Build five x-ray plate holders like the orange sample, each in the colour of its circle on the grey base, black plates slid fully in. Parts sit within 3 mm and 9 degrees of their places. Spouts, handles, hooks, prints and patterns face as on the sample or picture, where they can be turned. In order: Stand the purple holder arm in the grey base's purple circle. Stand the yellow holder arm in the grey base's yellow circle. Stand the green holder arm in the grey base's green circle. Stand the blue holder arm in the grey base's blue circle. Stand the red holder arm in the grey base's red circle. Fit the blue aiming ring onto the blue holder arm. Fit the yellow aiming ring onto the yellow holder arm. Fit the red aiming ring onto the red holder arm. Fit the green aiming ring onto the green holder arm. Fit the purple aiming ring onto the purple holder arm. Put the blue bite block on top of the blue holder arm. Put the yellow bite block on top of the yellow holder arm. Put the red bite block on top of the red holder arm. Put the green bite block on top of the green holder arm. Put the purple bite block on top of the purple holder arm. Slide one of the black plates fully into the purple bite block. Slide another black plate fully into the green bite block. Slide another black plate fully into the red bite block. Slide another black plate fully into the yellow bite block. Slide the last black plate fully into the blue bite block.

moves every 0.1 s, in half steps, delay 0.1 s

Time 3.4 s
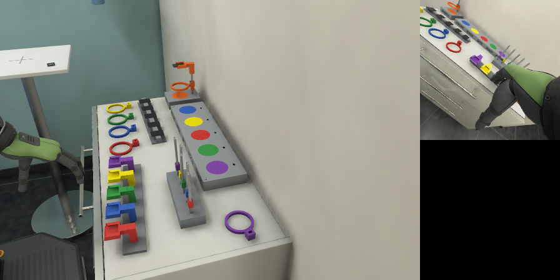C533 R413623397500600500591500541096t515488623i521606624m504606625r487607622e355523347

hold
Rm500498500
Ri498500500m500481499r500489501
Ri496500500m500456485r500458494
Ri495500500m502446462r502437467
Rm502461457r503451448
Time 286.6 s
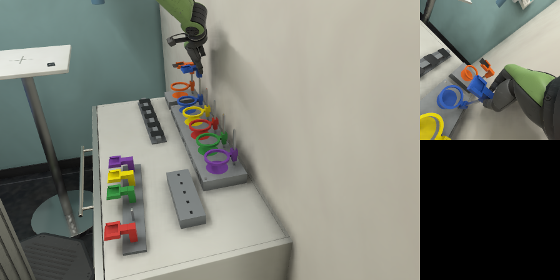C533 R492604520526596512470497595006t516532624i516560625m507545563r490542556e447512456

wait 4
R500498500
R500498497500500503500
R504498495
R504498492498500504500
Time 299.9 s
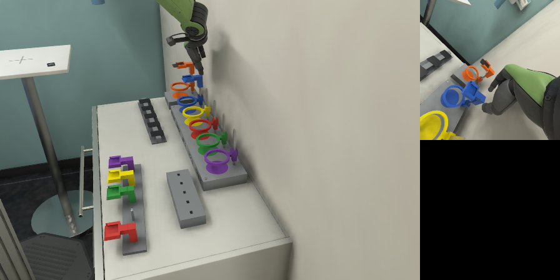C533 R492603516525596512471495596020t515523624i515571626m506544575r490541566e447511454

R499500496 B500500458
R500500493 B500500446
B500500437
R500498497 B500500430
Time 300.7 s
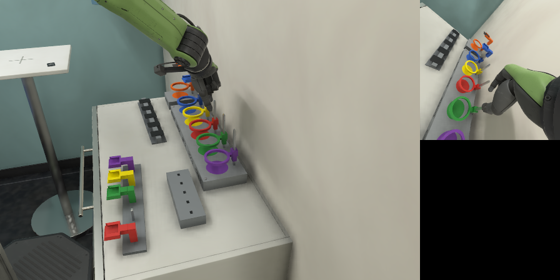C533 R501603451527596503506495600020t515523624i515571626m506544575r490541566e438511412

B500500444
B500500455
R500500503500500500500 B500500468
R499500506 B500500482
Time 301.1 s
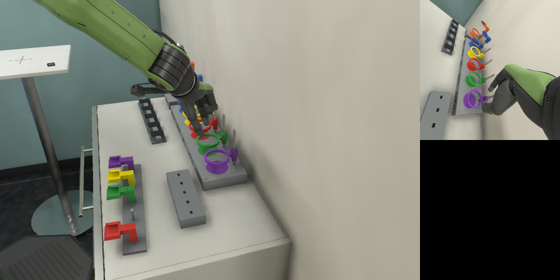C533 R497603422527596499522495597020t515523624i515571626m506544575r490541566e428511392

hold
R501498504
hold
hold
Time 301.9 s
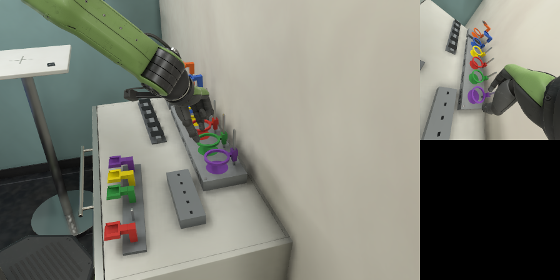C533 R494605419526597499520495598020t515523624i515571626m506544575r490541566e426511388

R433532502499472508500
R423536502501470509500
R418538501503468508500
R413538502502470506500
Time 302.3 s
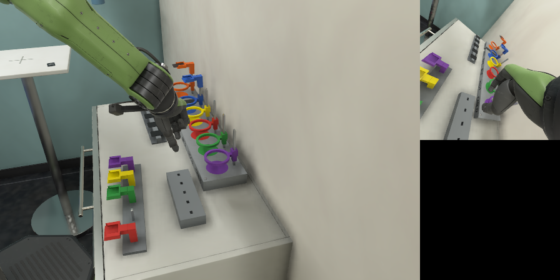C533 R477613420519598505496496600020t515523624i515571626m506544575r490541566e424513386

R413538502503472505500
R415538501507474503500
R418536501507478500500
R432528501504484499500
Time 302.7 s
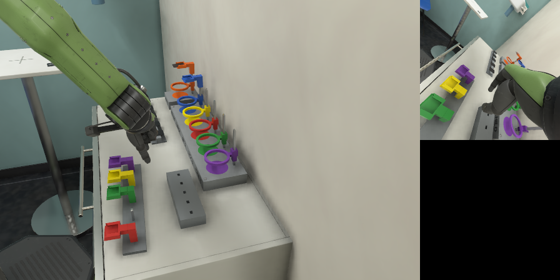C533 R458622421516598512477492597020t515523624i515571626m506544575r490541566e420517383

R448518499503488498500
R471508501502494499500
R491502501
hold
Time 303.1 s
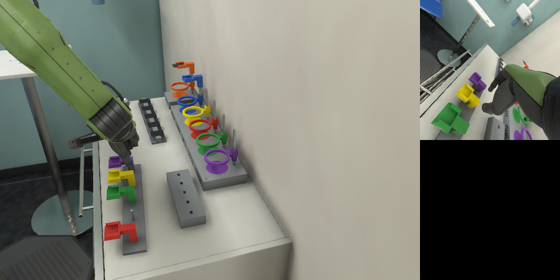C533 R451624421517598515472490595020t515523624i515571626m506544575r490541566e418518381

hold
R500504500
R500516500e500518500
R500530500e500532500
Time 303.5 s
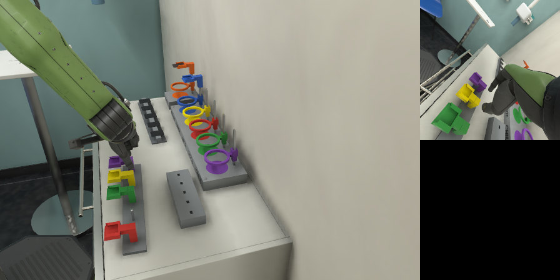C533 R451626421516598515472490595020t515523624i515571626m506544575r490541566e418519381

R500538500e500538500
R501532502e500532500
R501516502
hold
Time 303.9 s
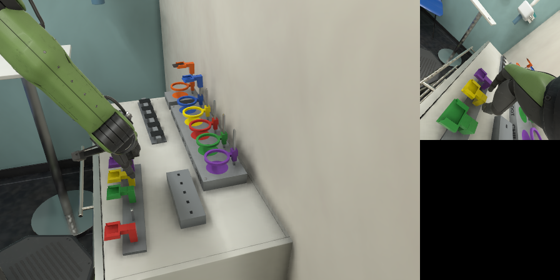C533 R452632421516598514472491596020t515523624i515571626m506544575r490541566e418526381

hold
hold
hold
hold
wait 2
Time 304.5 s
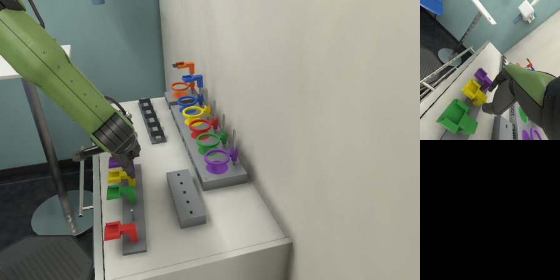C533 R451632421517598514472491596020t515523624i515571626m506544575r490541566e418525381

R498506501499502498500
R497514500495504493500
R497520500494506487500
R497524500493508486500t500505500i500495500
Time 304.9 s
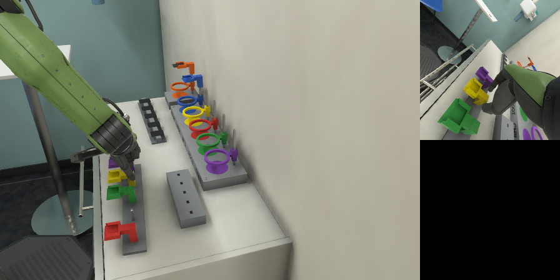C533 R451634421520597512474494596020t515523624i515571626m506544575r490541566e417526380

R497522502494510487500i500494500
R498516501495508489500t500505500i500494500
R500508500t500504500i500494500
Rt500504500i500493500
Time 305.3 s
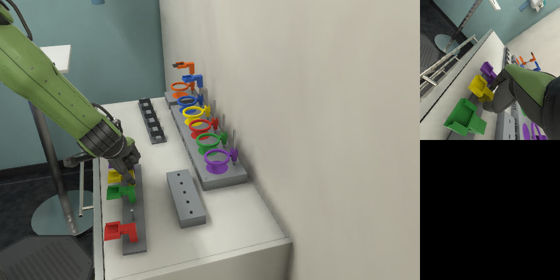C533 R451638420529595506479500598011t515528624i516565626m506544575r490541566e414529378

Rt500504500i500493500
Rt500504500i500498499
Rt500501500i501495499
Rt500505498i501491497m500500499r500500499
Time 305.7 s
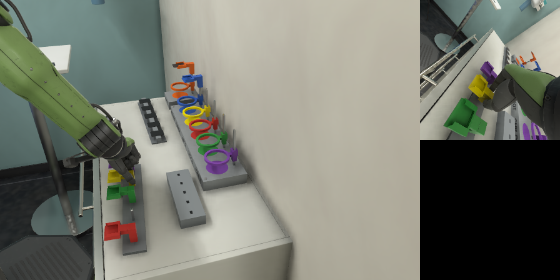C533 R451638421529595506479500598007t515531625i515561626m506544575r490541566e413529378

Rt501509497i502487496m500500497r500500497
Rt501512496i502486495
Rm500500497r500500497
Ri502488496m500500497r500500497
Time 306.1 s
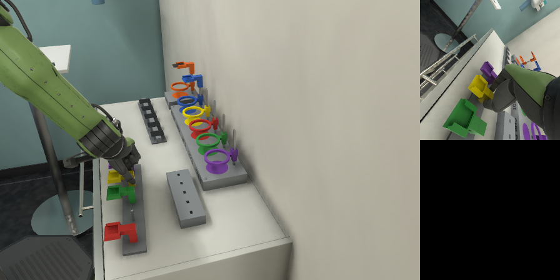C533 R451638420529595506479500598006t515531624i516559626m506544572r490541563e413529378

R498498501t501511497m500500497
R498490501m500500497r500500497e500488500
R498474501e500472500
R498460501m500500497r500501497e501460502
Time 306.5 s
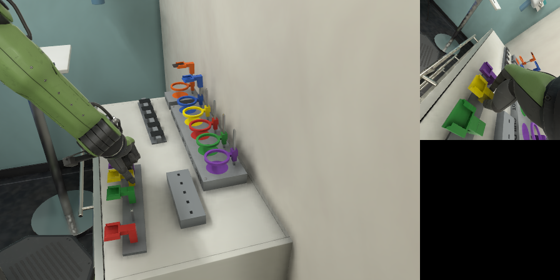C533 R451637421529596506479500598006t515531624i516559626m506545569r490541560e413528378

R498458501e500458500
R500466500m500500497r500501498e500466500
R500484500e500482500
Rm500500497r500501499
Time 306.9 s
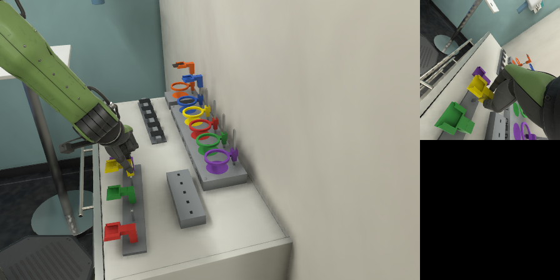C533 R451629421529595506479500598006t515531624i516559626m506545566r490542557e413520378

hold
R500500500
hold
hold
R500492500501498504500
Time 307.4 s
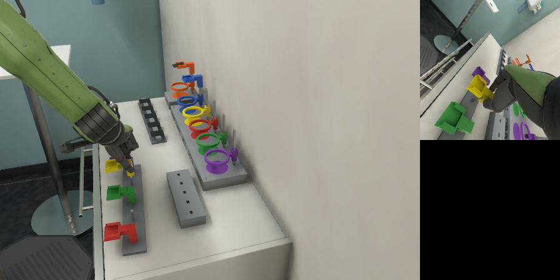C533 R451629421529596506479500598006t515531624i516559626m506545563r490543556e413520378

R504486499503496508500
R506478498506494513500
R506472498509492516500
R503472498507492514500
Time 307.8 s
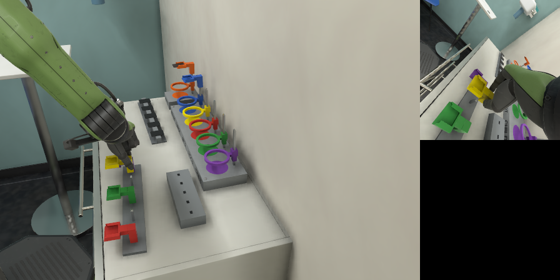C533 R452626420521597511476495597006t515531624i516559626m506545563r490543556e416518379

R503476498505492511500
R502484499502496506500
hold
hold
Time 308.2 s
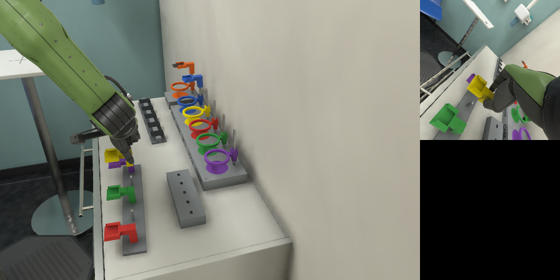C533 R452621420514598515472490595006t515531624i516559626m506545563r490543556e419515382

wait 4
R498500501
hold
hold
hold
R500500500 B500500507
